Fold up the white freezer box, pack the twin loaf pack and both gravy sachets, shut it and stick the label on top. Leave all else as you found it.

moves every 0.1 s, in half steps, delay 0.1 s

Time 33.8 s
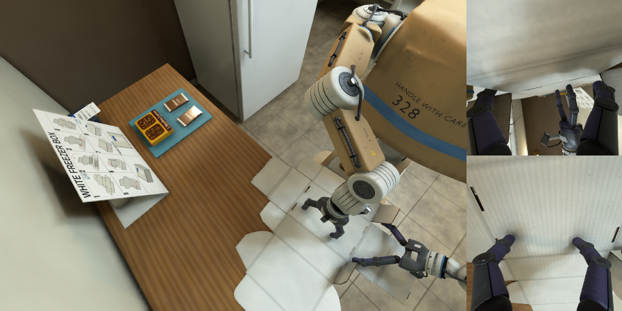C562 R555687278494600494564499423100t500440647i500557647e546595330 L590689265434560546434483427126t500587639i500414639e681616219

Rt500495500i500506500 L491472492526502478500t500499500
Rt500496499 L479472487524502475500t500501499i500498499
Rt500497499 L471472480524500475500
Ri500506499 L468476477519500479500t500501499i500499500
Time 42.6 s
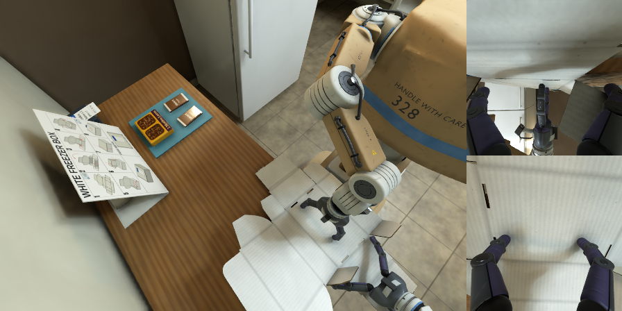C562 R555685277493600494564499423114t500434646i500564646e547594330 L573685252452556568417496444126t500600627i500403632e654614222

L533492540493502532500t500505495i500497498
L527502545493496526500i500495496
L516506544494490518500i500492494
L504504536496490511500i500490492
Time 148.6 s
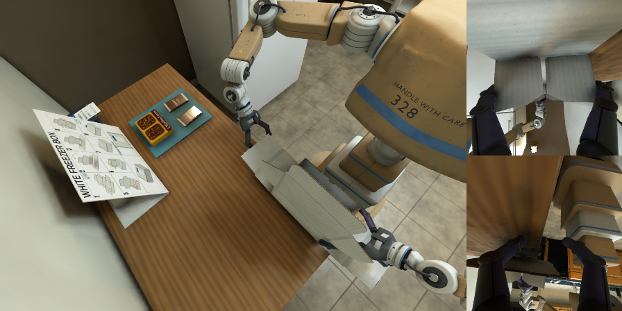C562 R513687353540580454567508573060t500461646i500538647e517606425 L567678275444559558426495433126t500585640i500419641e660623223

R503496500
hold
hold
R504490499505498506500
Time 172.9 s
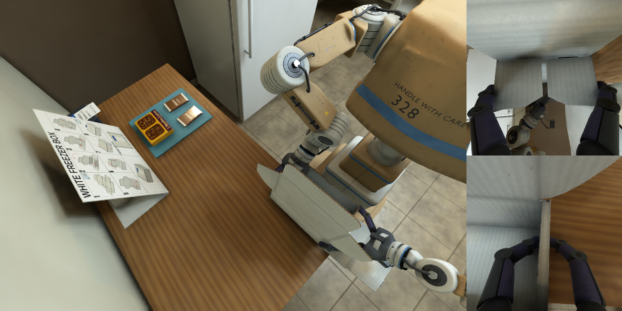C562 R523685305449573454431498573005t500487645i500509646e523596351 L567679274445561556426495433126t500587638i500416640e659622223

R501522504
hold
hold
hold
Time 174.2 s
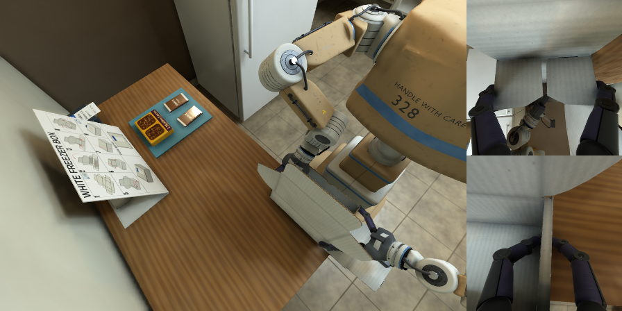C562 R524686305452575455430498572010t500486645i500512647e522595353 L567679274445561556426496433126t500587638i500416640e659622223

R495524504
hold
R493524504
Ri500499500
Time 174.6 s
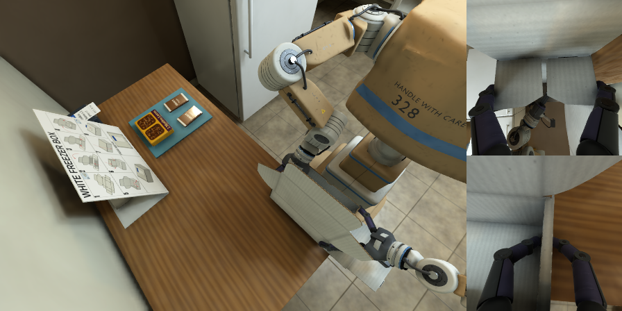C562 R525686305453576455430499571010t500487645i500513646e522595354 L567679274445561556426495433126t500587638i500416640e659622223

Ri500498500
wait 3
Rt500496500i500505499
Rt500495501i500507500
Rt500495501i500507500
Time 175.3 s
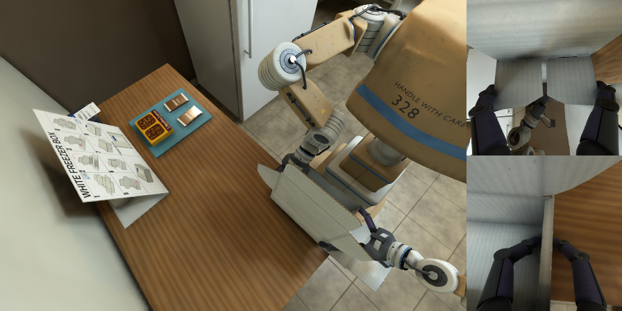C562 R525686305453576455430499571011t500486645i500513646e521595354 L567679274445561557426496433126t500587638i500416640e659622223

Ri500503500
R493524504i500501500
hold
R493526504
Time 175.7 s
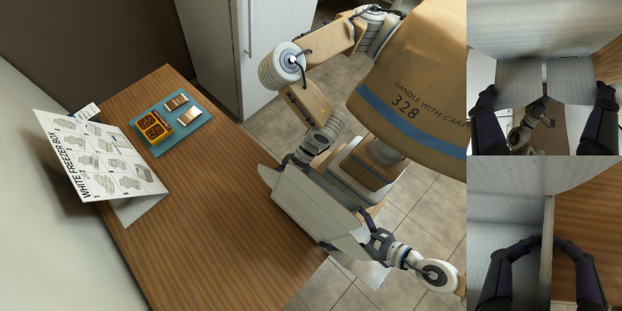C562 R525686305453576455430499571021t500481646i500519646e521595354 L567679274445561557426496433126t500587638i500416640e659622223

R493528504
hold
hold
R490526503
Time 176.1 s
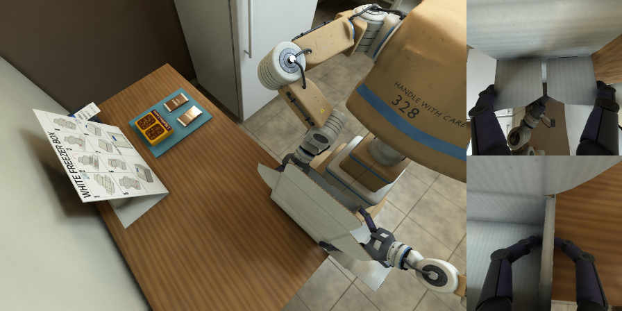C562 R525686305454576455429499571021t500481646i500519646e521595354 L567679274445561556426495433126t500587638i500416640e659622223

R490520503
R488512505
R490500503
R490494503
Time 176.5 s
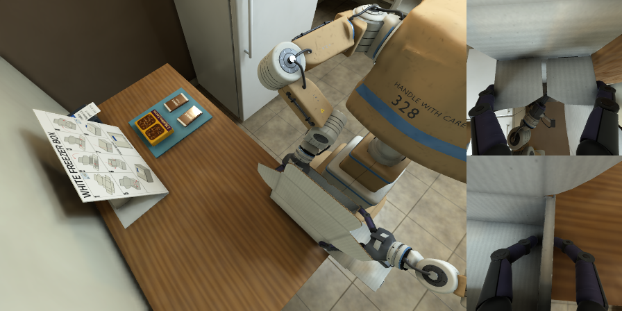C562 R525686305453576455430499571021t500481646i500519646e521595354 L567679274445561557426495433126t500587638i500416640e659622223

R494490502
R497492503
R498494501
hold
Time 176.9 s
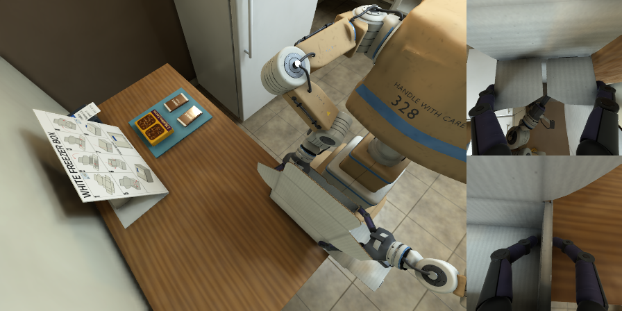C562 R524684306449573455432497573021t500481646i500519646e524595350 L567678274445561557426495433126t500587638i500416640e659622223

R500498503500502503500
hold
hold
hold
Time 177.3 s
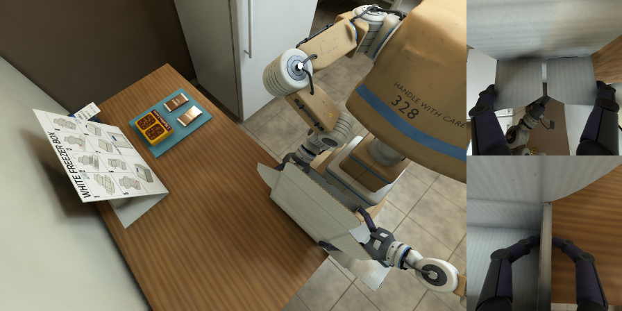C562 R523684305447572455432496574021t500481646i500519646e525596349 L567678275445561556426495433126t500587638i500416640e659622223

hold
hold
R503500503
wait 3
R500500503496500498500t500504500i500496500 Lt500489505i500518507
R500500503493500495500 Li500519508
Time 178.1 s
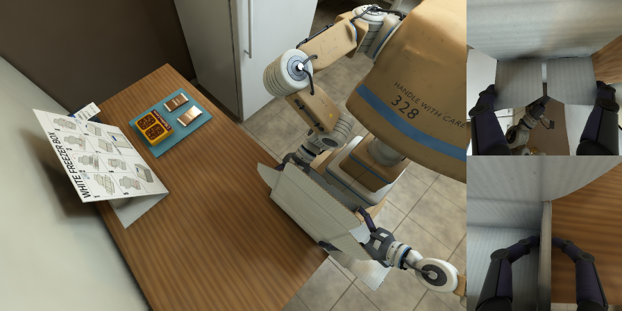C562 R523684306447572455433496574021t500481646i500519646e525596349 L567678274445561556426495433126t500587638i500416640e659622223

R501500504492500494500t500504500i500496500 Lt500489506i500520508
R503498503492498494500t500504500i500496500 Lt500488506i500521508
R503498503493498495500t500504500i500496500
Rt500502500i500496500 Lt500488505i500520507
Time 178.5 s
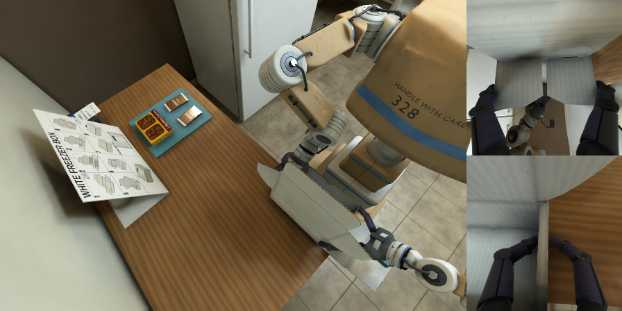C562 R523684306450572452433502574013t500486646i500515646e522596353 L567678274445561556426495433126t500586639i500416641e659622223

R503504503t500499500i500496500 Lt500489505i500518507
R503508503498500501500i500496500 Lt500492504i500513506
R503512503t500501500i500499500 Lt500501499i500499500
R501516502t500506498i500493497 L503498500t500499500i500502501
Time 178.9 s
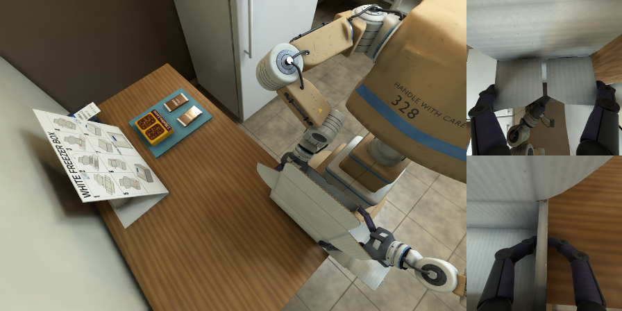C562 R523685306451572451432504574009t500486646i500511647e520597355 L567678275445561556426495433126t500586638i500417641e659622223

Rt500511496i500487494 L503496497t500499500i500502501
R501514504t500514494i500482491 L503496497t500500501i500501500
L503496497t500503498i500498498
Ri500482491 L506496498t500501500i500500499
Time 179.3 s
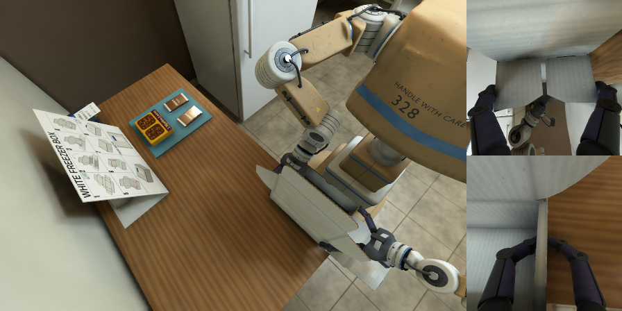C562 R523686305453574453432504573004t500489646i500510646e520596357 L567678274445561556426495433126t500587638i500415640e659622223

L506496498t500502498i500498499
L509494495t500503497i500494496
L517492486t500504497
L528488472t500495504i500506504
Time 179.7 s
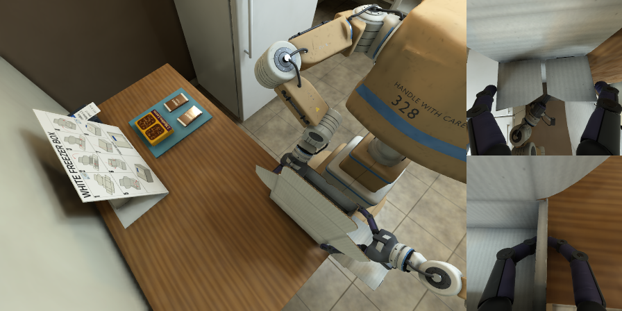C562 R523686305453575453432504573004t500489646i500510646e519596357 L569678273445561556426495433126t500590636i500412638e661622222

L550488457503498503500t500490508i500512508
L572488443505496503500t500489508i500512508
L593494437511492507500t500488507i500512506
L606498437515490509500t500489505i500511504
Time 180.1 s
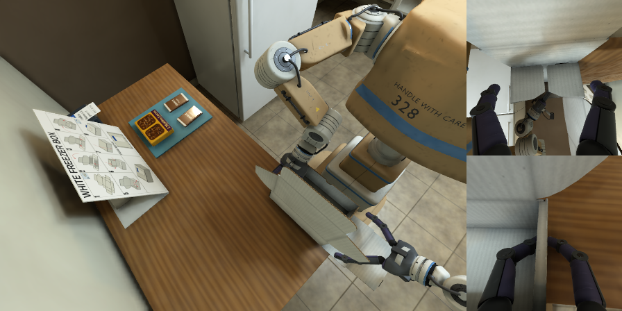C562 R523686305453575453432504573004t500489646i500510646e519596357 L578676264443560556427495432126t500583642i500419643e673620220

L611502440516488510500t500491503i500510503
L604502443516488510500t500494501i500514501
L587504452515490509500t500496500i500513500
L564506468511494507500t500495500i500511500
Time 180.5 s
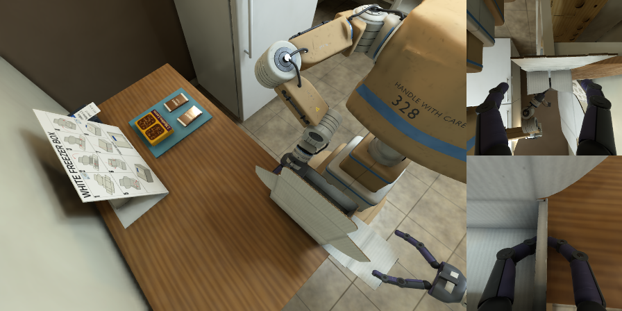C562 R523686305453575452432504573004t500489646i500510646e519596357 L600676251434550556434497425121t500570646i500433647e698618222

L546520480508496504500t500490500i500511500
L532534489t500490500i500512500
L516546500503498500500t500491500i500512500
L504550507t500493500i500512500e483518498
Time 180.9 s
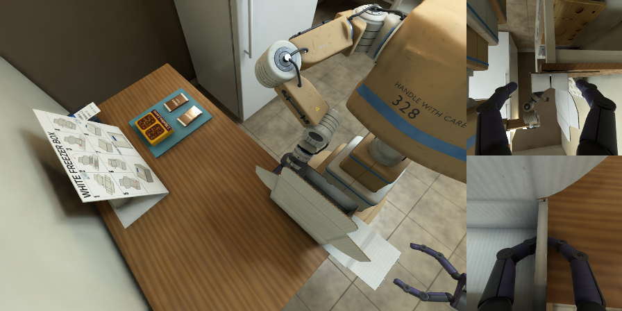C562 R524686305453575452432504573004t500489646i500510646e519596357 L610680246431544557436500423096t500560647i500448647e706617225

L497544513t500493500i500512500
L493530514498500501500t500492500i500512500
L489518522t500491500i500511500
L484508528t500491500i500505500
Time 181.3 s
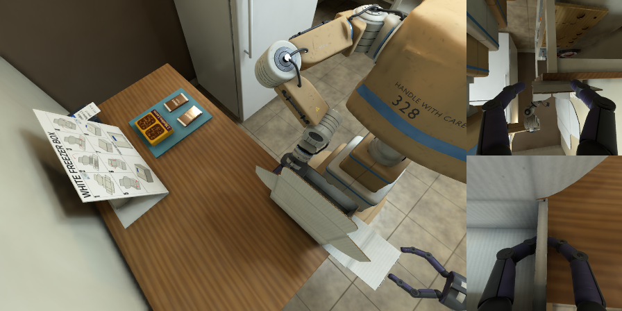C562 R524686305453575452432504573004t500489646i500510646e519596357 L610689248430544557437500423073t500551647i500462647e703621224

L480500529t500491500i500504500
L480496529t500492500
L488496520t500489500
L495496509t500497499i500506499
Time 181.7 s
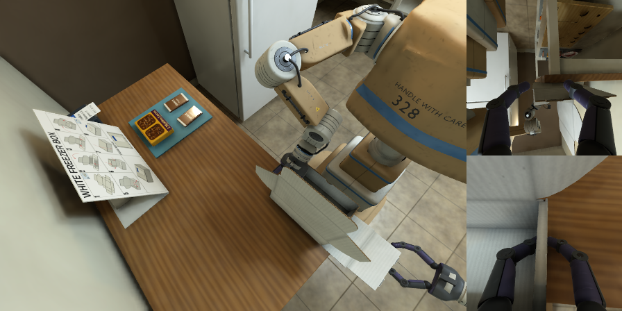C562 R524686305453575452432504573004t500489646i500510646e519596357 L607691253430544557437500423055t500540647i500468647e700623224

Lt500496500i500501500
Lt500496499i500505499
L501496502t500496500i500498500
L501482504
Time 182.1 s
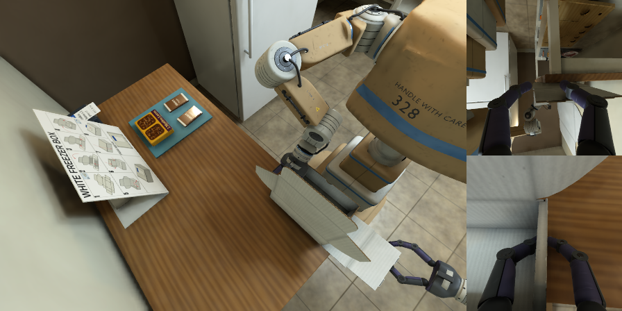C562 R524686305453575452432504573004t500489646i500510646e519596357 L606690254430544557437500423045t500533646i500471646e700623224

L499466506
L493446514499504498500
L487432519496508498500t500505500i500494500
L479426522487514497500
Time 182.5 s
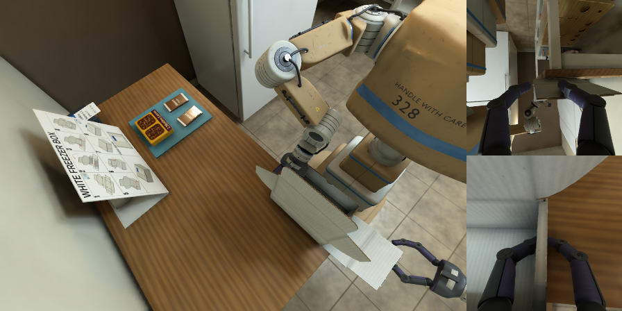C562 R524686305453575452432504573004t500489646i500510646e519596357 L606685255431544557436500423045t500531646i500470646e702621224

L477428522480518501500t500505500
L478436518471522506500t500503500
L479444515465522508500t500508500i500494501
L476456515462520513500t500512500i500492501
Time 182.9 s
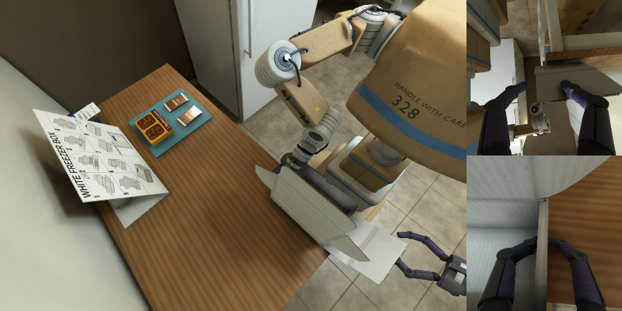C562 R523686306453575452432504573004t500489646i500510646e519596357 L602671258437551558428490431055t500536646i500465646e699615222

L473466514461518516500t500511499i500493500
L471474518462518520500t500508500
L470476520462518520500t500510499i500493499
L467480519464516522500
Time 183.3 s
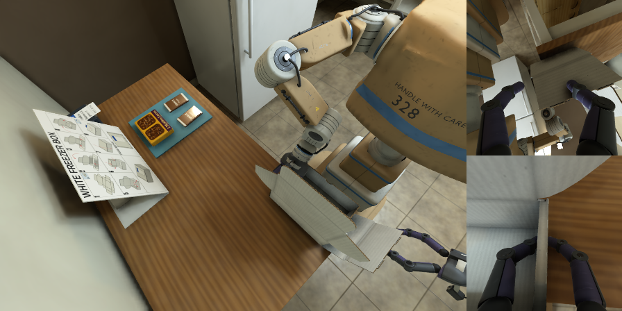C562 R523686306453575452432504573004t500489645i500510646e519596357 L596664261438560551422465447073t500547646i500457647e694612220

L462482520462516520500i500496500
L461488522462516520500e455494493
L457490523462516520500t500500501
L457492523464516522500t500499501
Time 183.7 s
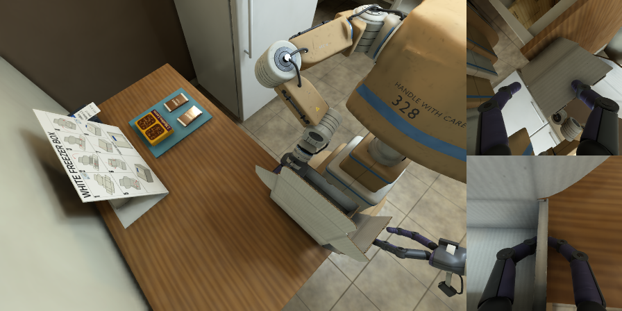C562 R524686306453575452432504573004t500489645i500510646e519596357 L589662264435563542424443469086t500554645i500452646e687611218

L455494521462516520500i500499500
L456500518461516522500t500498500
L456504516464516522500
L456510513464516522500t500498500
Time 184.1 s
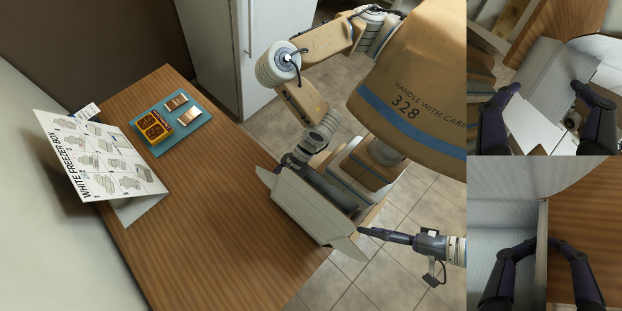C562 R524686306453575453432504573004t500489646i500510646e519596357 L579661267430563534432427495084t500552646i500452646e677612218

L454514510464516522500
L452518508464516522500t500498501
L453522505465518524500
L453530505467518522500
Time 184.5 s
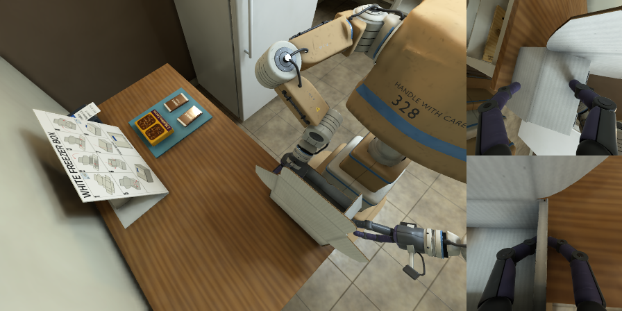C562 R524686306453575453432504573004t500489646i500510646e519596357 L570664268424560527444420522083t500550646i500451646e669617219

L454534504468516521500t500499500e473534514
L463530505474512516500
L474524503482506510500
L487514503491502505500
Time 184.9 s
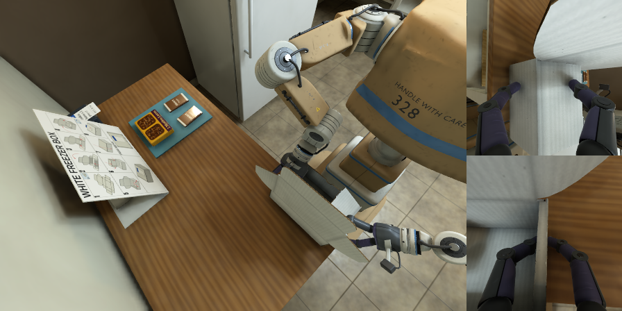C562 R523686306453575453432504573004t500489645i500510646e519596357 L561670269419554524460420545082t500550646i500451646e664623222

hold
Lt500498500
hold
hold
L498500504494496499500i500501501
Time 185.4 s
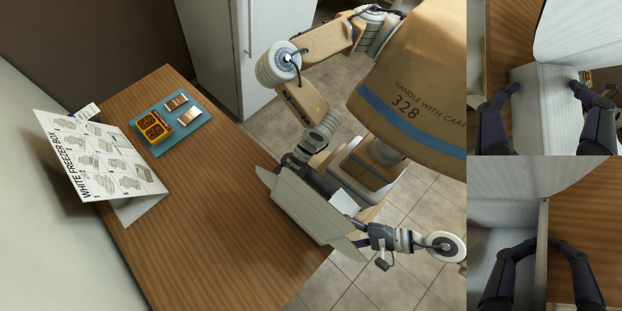C562 R523686306453575453432504573004t500489645i500510646e519596357 L559672269418553522462421549083t500550646i500450646e663625223

L495504504487490500500t500497500i500505501
L494508505477482501500t500493500i500511500
L494510508472474500500t500494500
L494510508466470499500t500494500
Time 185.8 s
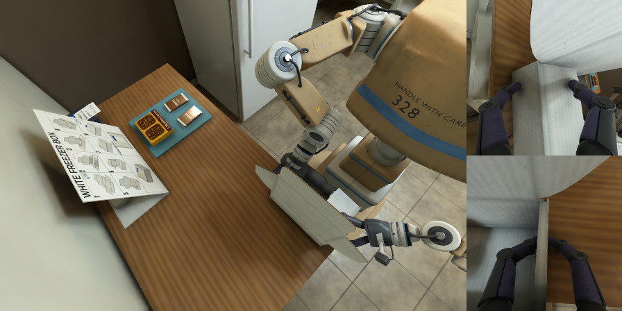C562 R523686306453575453432504573004t500489645i500510646e519596357 L558673268417555510458427554078t500548646i500454647e661626224

L492512509463470499500t500494500i500507500
L494514508462474495500t500494500i500507500
L494514508467482491500t500494500i500507500
L494512508472492482500t500493500i500508500
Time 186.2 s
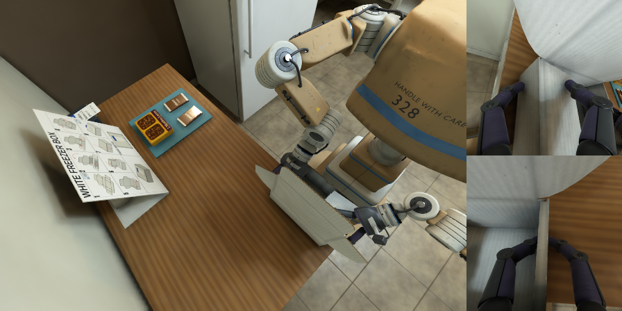C562 R523686306453575453432504574004t500489645i500510646e520596357 L557676269419556480446443561066t500542646i500460646e650631230

L495512504478498477500t500493500i500509500
L500514500480500472500i500510499
L500514500478502474500t500493499i500512499
L500514500478502474500t500492499i500513498
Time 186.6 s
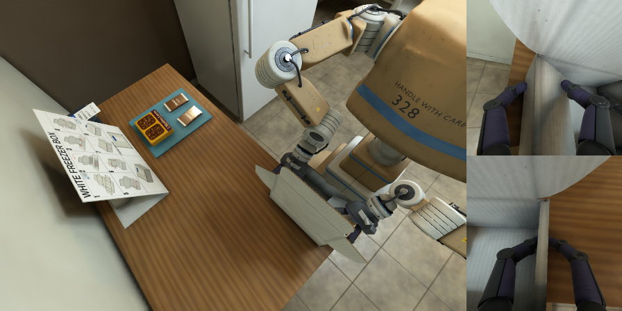C562 R523686306453575453432504574004t500489645i500510646e520596357 L557679269429564470437463568055t500536646i500465646e646648244

L503512500477500472500t500491498i500513498
L503512500477500472500t500491499i500514498
L504510502478500477500t500491499i500514498
L504506499485500484500t500491499i500516497
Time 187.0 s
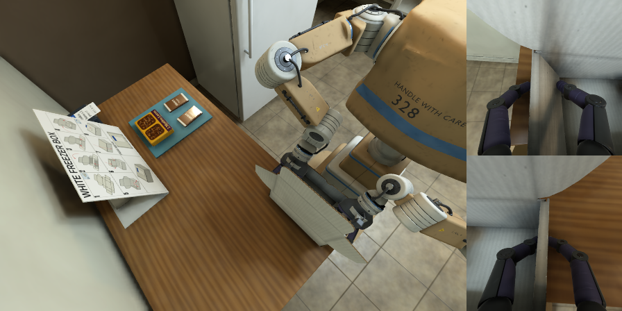C562 R523686306453575453432504574004t500489645i500510646e520596357 L557682268442571461433486573038t500527644i500473645e642658261

L506504498490500490500t500491498i500517496
L506502498493500495500t500491498i500518495
L506500498495500497500t500491498i500518495
L506498498501500502500t500490498i500518495
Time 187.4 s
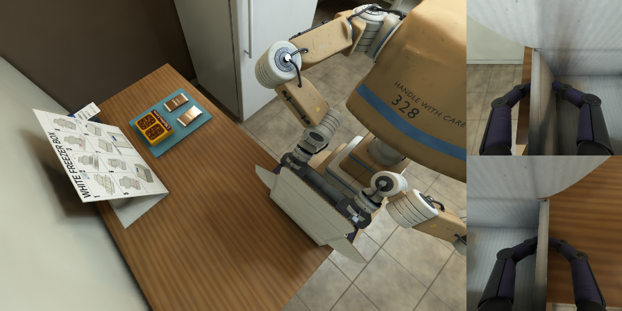C562 R523686306453575453432504574004t500489645i500510646e520596357 L558683266447572455433496574023t500520644i500480644e640658265

L506498498505498506500t500489497i500518494
L507498496509498508500t500487496i500520493
L506496495510500510500t500486495i500521492
L506496495510500510500t500484494i500521492
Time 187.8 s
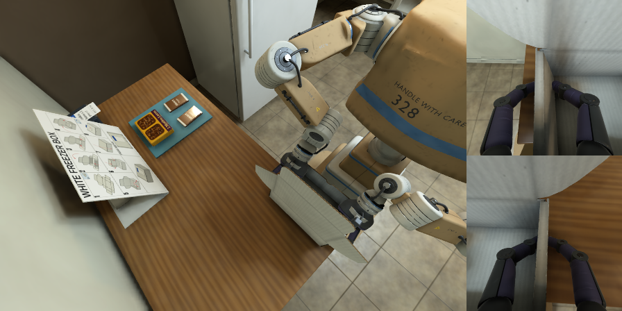C562 R523686306453575453432504574004t500489645i500510646e520596357 L559683266445572458433491573020t500520645i500483644e642659264

L506496495509500511500t500482493i500522491
L505496496508498509500t500481492
L503496495505498506500t500480492i500523490
Lt500480491i500523489
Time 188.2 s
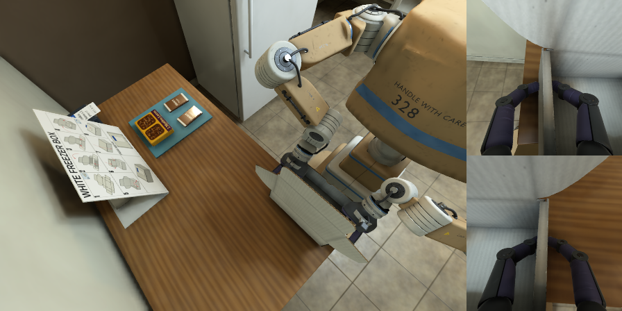C562 R523686306453575453432504573004t500489645i500510646e520596357 L560683265440570461433483573015t500518645i500486644e645659260

Lt500480492i500524489
Lt500481491i500524488
Lt500485494i500525488
Lt500484492i500527486
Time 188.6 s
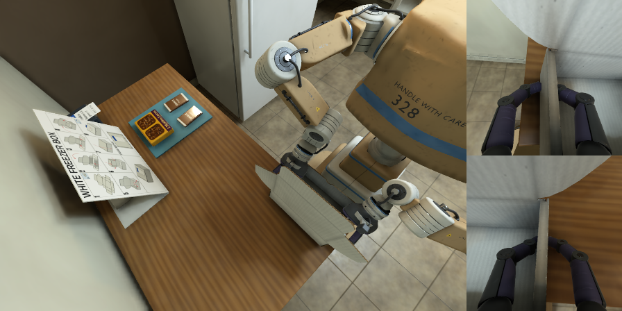C562 R523686306453575453432504573004t500489645i500510646e519596357 L560683265440570462433483572004t500510643i500490643e646659259

Lt500483492i500528485
Lt500481490i500530483
L501498504499500498500t500482491i500528485
L501498504497500497500t500487494i500522489
L501496504494500492500t500490496i500518492
L499496506488502489500t500492496i500516493
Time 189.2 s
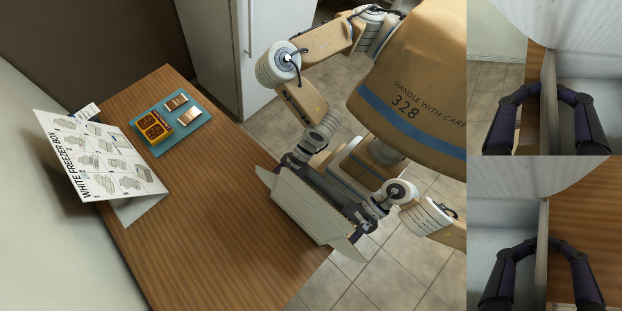C562 R523686306453575453432504574004t500489645i500510646e520596357 L560683265441571461433484572004t500510644i500490644e645659260

L501498507486502486500t500493497i500513495
L501498507484500487500t500494497i500512495
L499498506488500489500t500496498i500511495
L499498506491500492500i500511496
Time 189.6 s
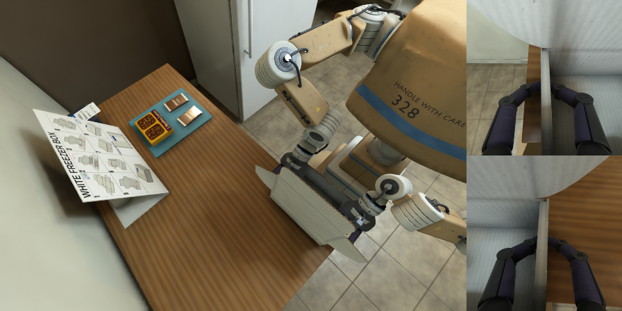C562 R523686306453575453432504574004t500489645i500510646e520596357 L560683265447572455432496574005t500511644i500489645e642660266

L501502504t500497499i500510496
L501508504
L501514504i500510496
L501516504i500509496
